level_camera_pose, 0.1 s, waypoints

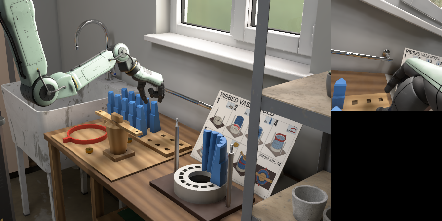R -51 585 1686, 4 97 23, 99 -7 9, 21, tips 20 28 149, 20 85 150, 8 52 90, -14 49 79. Camera 814, 0 35 94, 100 0 0
R487646671504597523599493509021t500500500i500500500m500500500r500500500

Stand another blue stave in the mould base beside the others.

R479648685497598521590494544021
